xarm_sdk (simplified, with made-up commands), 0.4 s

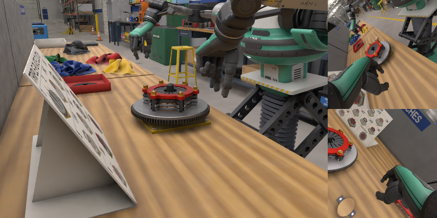R 452 -287 175, 0 1 -100, 95 32 0, 18, tips 15 24 124, 15 70 125, 6 43 74, -10 40 66, -21 39 59. L 446 289 176, 0 0 -100, 15 99 0, 18, tips 15 -24 124, 15 -70 125, 6 -43 74, -10 -40 66, -22 -39 60. Base. Camera 796 820 342, -35 -88 -32, -93 37 -1
right.set_servo_cartesian([452.1, -286.8, 175.3, -179.9, -0.4, 108.5])
right.set_gripper_position(155)
right.move_thumb(15.1, 24.0, 124.3)
right.move_index(15.3, 69.6, 125.4)
right.move_middle(6.4, 43.5, 74.2)
right.move_ring(-9.9, 40.4, 66.0)
right.move_little(-21.4, 39.4, 59.3)
left.set_servo_cartesian([445.8, 289.4, 176.0, -179.9, 0.0, 171.1])
left.set_gripper_position(155)
left.move_thumb(14.8, -24.2, 124.3)
left.move_index(15.4, -69.9, 125.2)
left.move_middle(6.1, -43.5, 74.0)
left.move_ring(-10.2, -40.0, 66.2)
left.move_little(-21.8, -38.6, 59.9)
base.move(0.0, 0.0, 0.0)

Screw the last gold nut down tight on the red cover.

right.set_servo_cartesian([453.4, -291.0, 175.9, -179.8, -0.2, 110.1])
right.move_thumb(15.1, 24.0, 123.9)
right.move_index(14.7, 69.8, 125.9)
right.move_middle(6.3, 43.8, 73.8)
right.move_ring(-9.9, 40.7, 66.4)
right.move_little(-20.9, 39.5, 59.4)
left.set_servo_cartesian([445.9, 289.6, 176.0, -179.9, 0.0, 171.1])
left.set_gripper_position(156)
left.move_thumb(14.7, -24.3, 124.3)
left.move_index(15.2, -69.0, 125.1)
left.move_middle(6.1, -43.7, 73.8)
left.move_ring(-10.3, -40.2, 65.6)
left.move_little(-21.5, -38.6, 59.9)
base.move(0.1, -0.1, 0.0)
